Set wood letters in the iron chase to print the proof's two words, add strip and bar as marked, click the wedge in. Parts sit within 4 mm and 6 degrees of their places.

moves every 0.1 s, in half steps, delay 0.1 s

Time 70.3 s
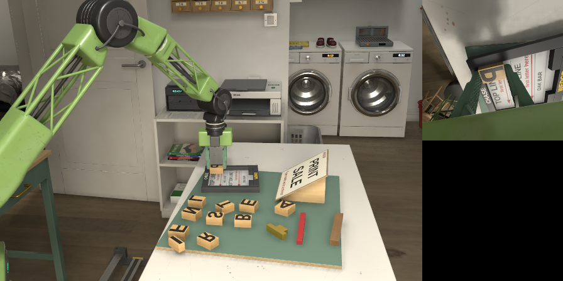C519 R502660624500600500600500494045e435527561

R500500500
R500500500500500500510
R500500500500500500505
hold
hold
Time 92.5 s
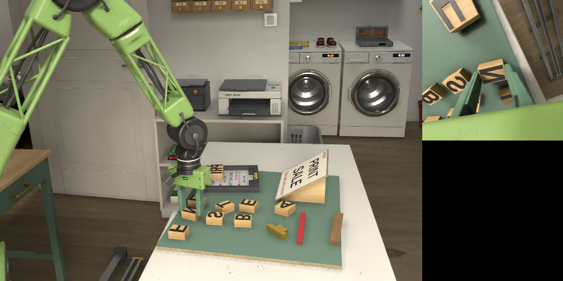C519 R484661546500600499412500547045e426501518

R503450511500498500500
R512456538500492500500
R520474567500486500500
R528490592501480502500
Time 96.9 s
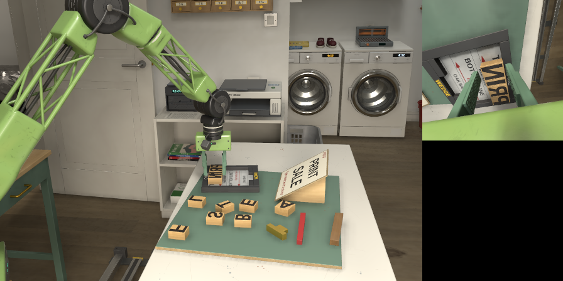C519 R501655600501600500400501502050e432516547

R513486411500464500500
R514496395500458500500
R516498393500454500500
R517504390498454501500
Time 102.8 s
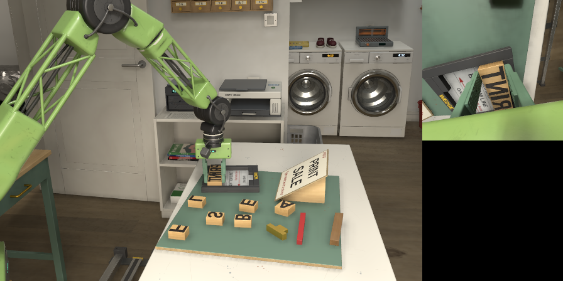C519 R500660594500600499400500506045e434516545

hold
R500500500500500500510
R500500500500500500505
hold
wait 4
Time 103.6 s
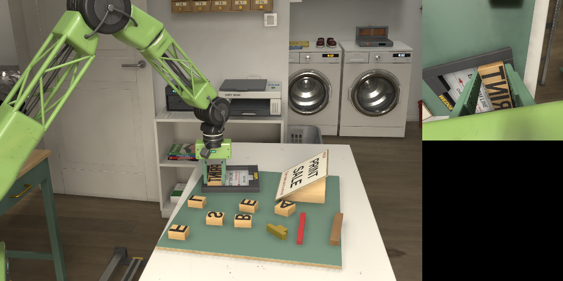C519 R500660594500600499400500506050e434516545

hold
R500498500
R500490500
R499480498
R500466485
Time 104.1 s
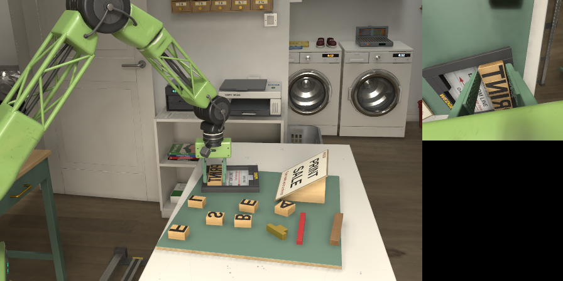C519 R500659594500600499400500506050e434516544

R500460466500502500512
R500470439502504499500
R500486418500506500500
R501494406500508500500
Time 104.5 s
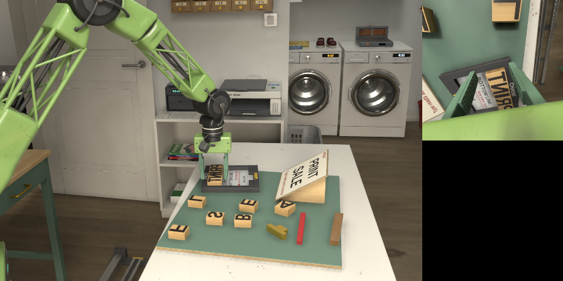C519 R500652584500600500400500508062e431511538

R500498402500506500500
R500500398500506500500
R500500398500508500500
R501504399500508500500
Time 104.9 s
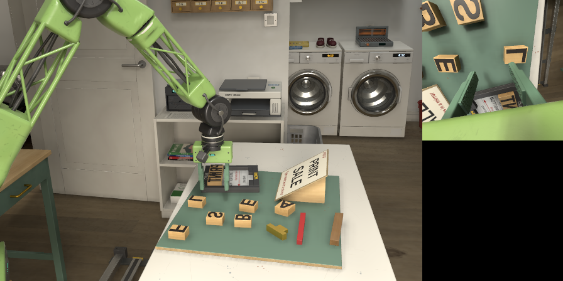C519 R500652562500600500401500513062e430505525

R501508401498506501500
R501514414498506501500
R500518431
R502518458500502500500
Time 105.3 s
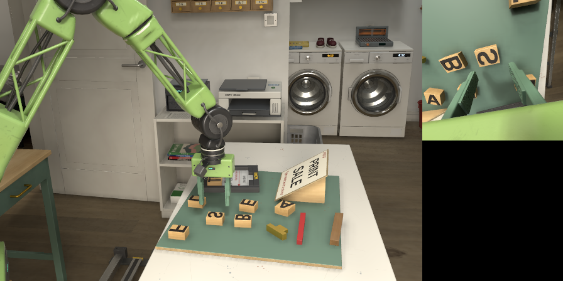C519 R500654542500600500402500518062e431503514

R501510481
R498506494
R499502498
hold
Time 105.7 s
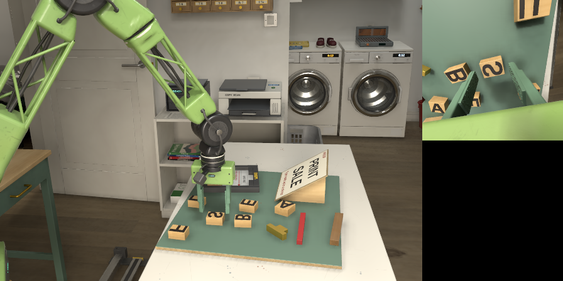C519 R500656538500600500402500519062e433503511

hold
R501504502
R501510502498502501500
R501518502
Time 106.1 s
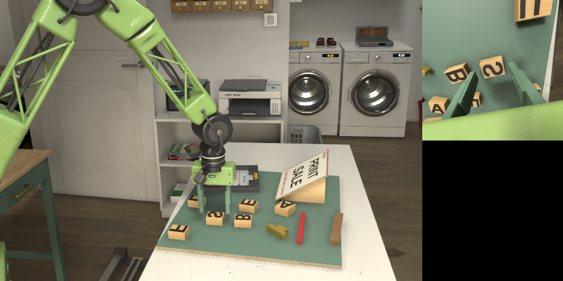C519 R500657538500600500402500519062e433503511

R501522502
R500518500
R498512501500500500478
R500506500
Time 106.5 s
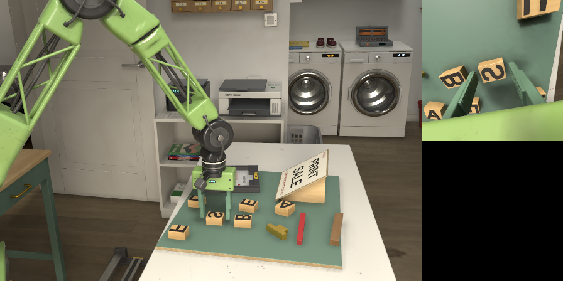C519 R500661538500600499402500520062e436505513

hold
hold
R500498500
R500490500
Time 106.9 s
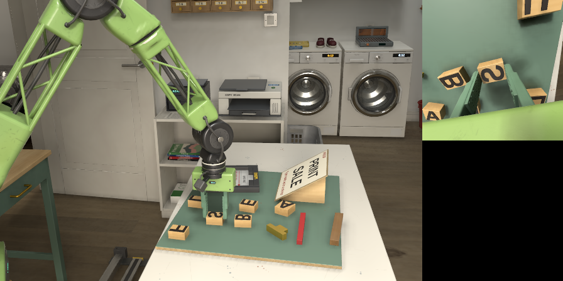C519 R501661539500600499402500520045e436506513

R500478500
R501460502500496500500
R500450508500490500500
R506456527500470500500
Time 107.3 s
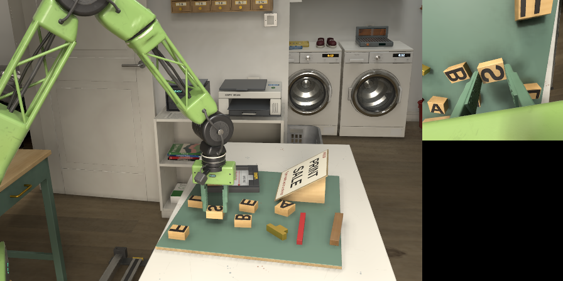C519 R501655539500600499402500517045e433503512

R514474546501448502500
R517490564501430502500
R521496575500416500500
R522500579500410500500
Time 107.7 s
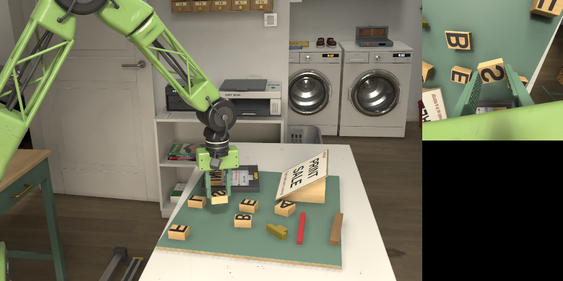C519 R504650550500600499403499474045e431503515

R522502579502410499500
R522500579502410499500
R522500579500410500500
R522500579500410500500
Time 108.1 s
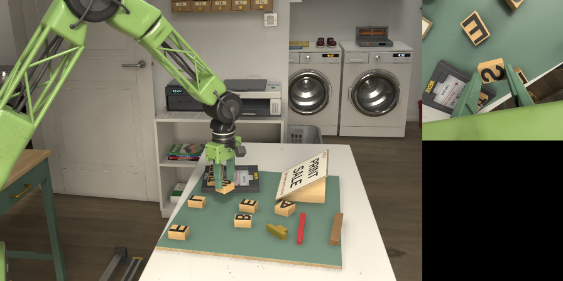C519 R508650568500600499442499418045e434508525

R519500578502410499500
R521502577502412499500
R521500575500414500500
R521500575500414500500
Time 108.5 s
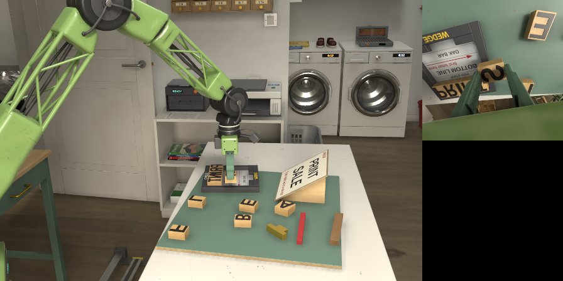C519 R513650585500600500506500400045e437514535

R521500575502414499500
R521502575502416499500
R519500576500416500500
R521502575500414500500
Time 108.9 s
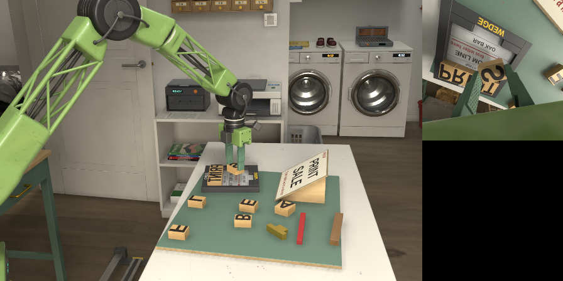C519 R518650601500600500565500424045e440520544

R521506575502414499500
R519510569502422499500
R516512560501432498500
R510514541500452500500
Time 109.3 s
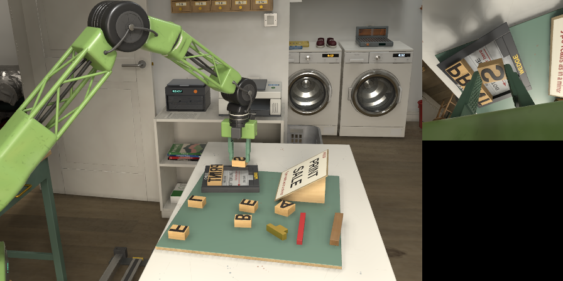C519 R522651617500600500597500476045e443529554

R506510519500476500500
R504506505500490500500
R501500502
hold
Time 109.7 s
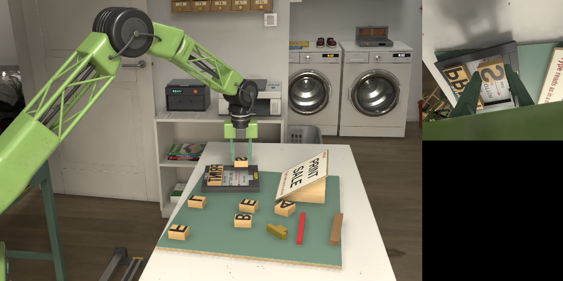C519 R523653621500600500600500494045e445533558

hold
R500506500
R499512498
R499520498
R500522500
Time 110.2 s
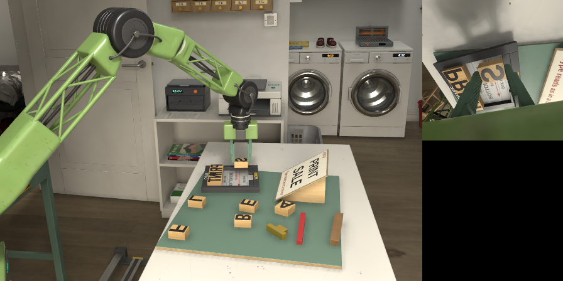C519 R523655621500600500600500494045e445533558

R501522502
R502518501
R502514501502500499500
R503508503
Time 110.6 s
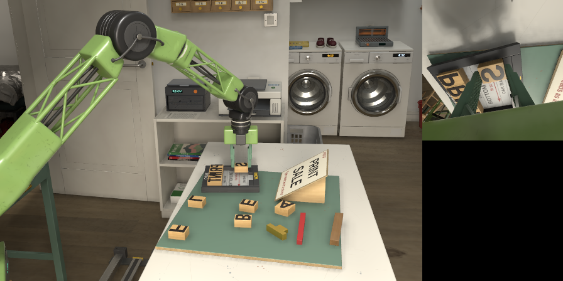C519 R523659621500600500600500494045e447535559

hold
hold
R500500500
hold
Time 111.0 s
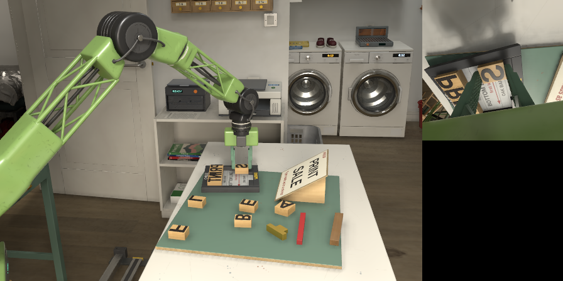C519 R523660622500600501600500494045e447536559

hold
hold
R500500500500500500510
R500500500500500500505
hold
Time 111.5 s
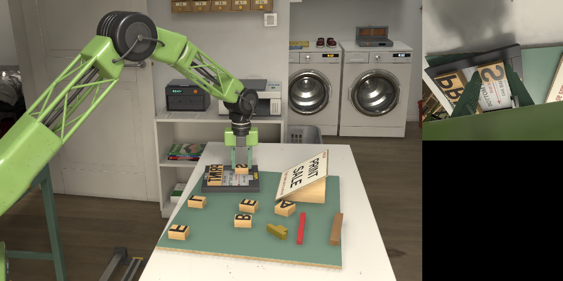C519 R524660622500600501600500494048e447536559

hold
R500496500
R502488501
R505476496
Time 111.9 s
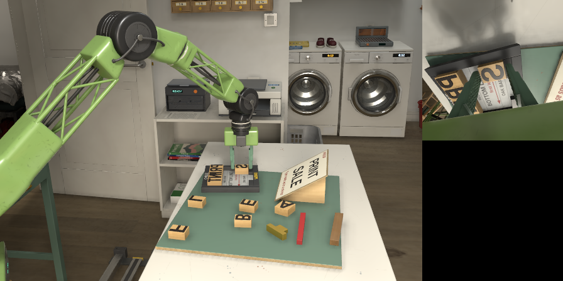C519 R524659622500600501600500494050e447536559

R509464481500494500500
R514462458500484500505
R527474429500472500500
R535490408500462500500
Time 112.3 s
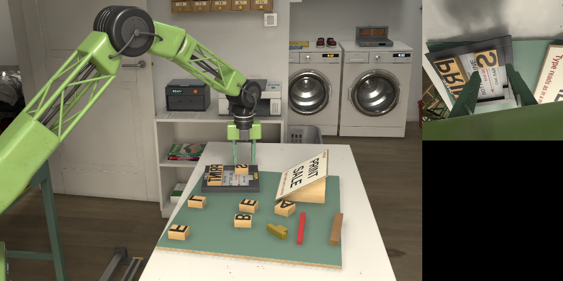C519 R526652615500600501600500502053e446532555

R540498396500460500500
R541498394498458501500
R542498391498458499500
R540500392499458498500
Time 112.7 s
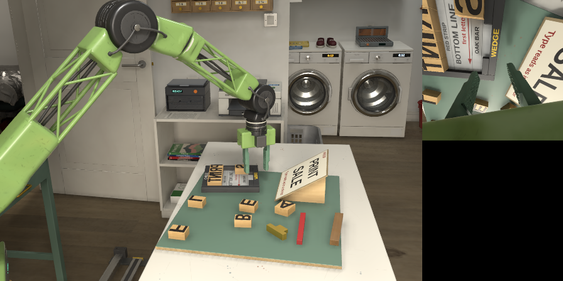C519 R535652592500600500594500533055e450528543

R540500392500458500500
R541502394498458501500
R541506394498458501500
R538510399500460500500
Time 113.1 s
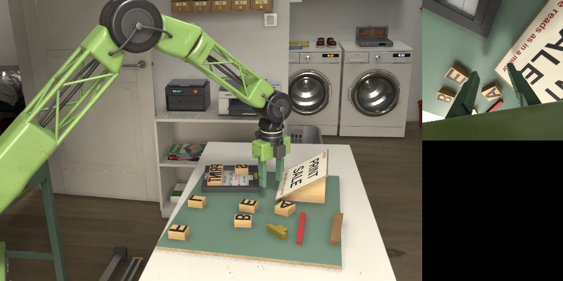C519 R544652569500600500579500561055e455526529

R534518410500466500500
R524520434499474498500
R514516464499486498500
R506510486500494500500
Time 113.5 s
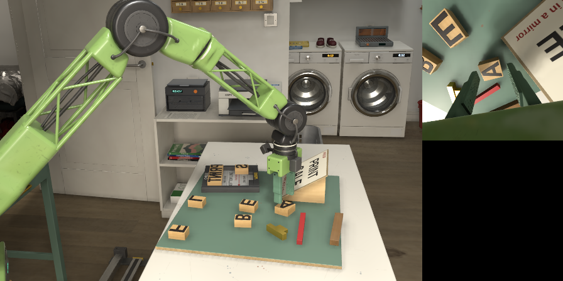C519 R550655551500600501563499578055e460526519

hold
R500502500
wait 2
R498504499498500501500
R497510497
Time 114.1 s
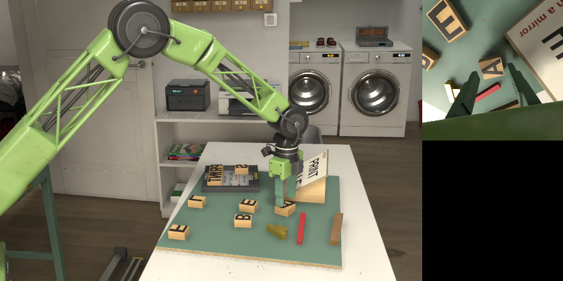C519 R551656550500600501561500579055e461527518

R499518498
R500522500
R500520500
R500512500500500500485
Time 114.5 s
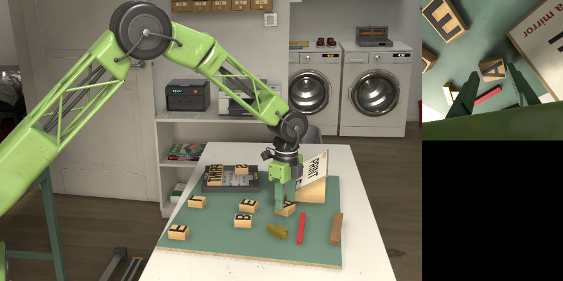C519 R550660550500600500561500579055e462529519

R500504500
hold
hold
R500498500
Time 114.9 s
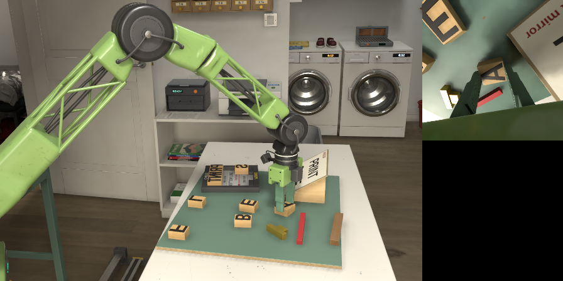C519 R550662550500600500561500579045e463529519

R500490500
R500478500
R499460504
R495450512500504500500
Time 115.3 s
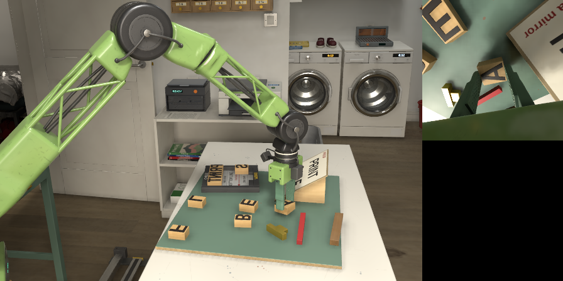C519 R550659550500600500561500579045e462528519

R483458534500516500500
R472472559498528501500
R464486580498536501500
R458496594500542500500
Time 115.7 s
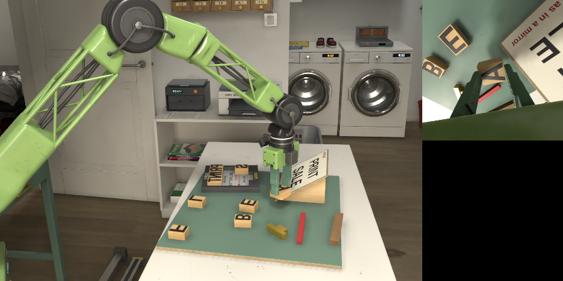C519 R547651557500600499570501571045e457524522

R453502602500546500500
R453500602500546500500
R455500599502546499500
R453500600502546499500
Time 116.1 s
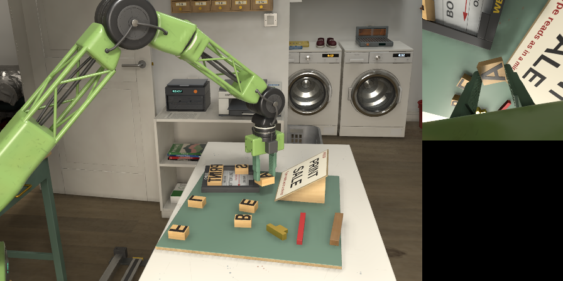C519 R537650579500600499590501544045e451524534

R453502602501546502500
R455506599501546502500
R461512585500540500500
R466514569502532499500
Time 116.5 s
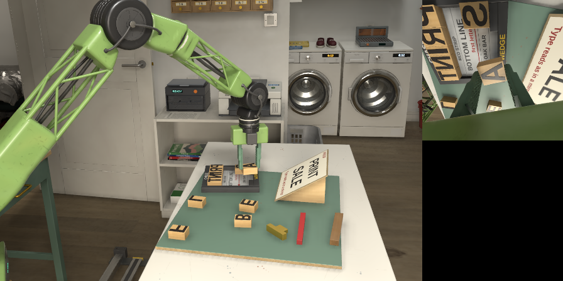C519 R527651601499600499599501510045e446527546

R481514541502520499500
R493508519500508500500
R499502504
hold
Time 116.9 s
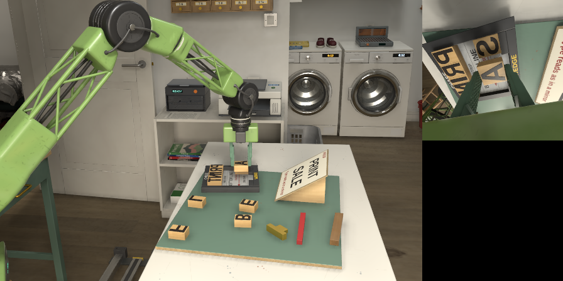C519 R522653611500600499600500494045e444529552

hold
R500500500
hold
R500504500
R500510500502500499500
R500516500
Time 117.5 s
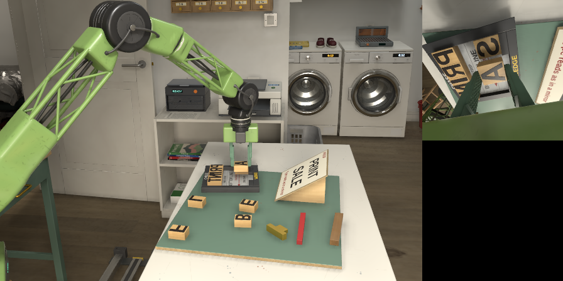C519 R522654611500600499600500494045e445529553

R500522500
R501524502
R502520501
R503514503
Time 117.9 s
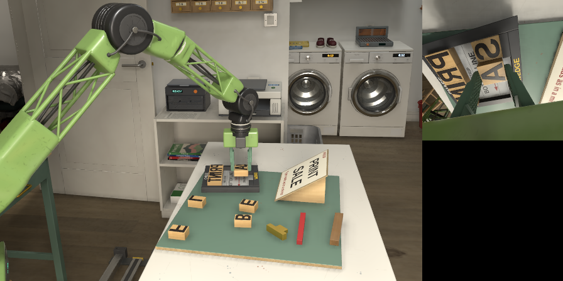C519 R522658611500600500600500494045e446531553

R503510503
R501506504
hold
hold
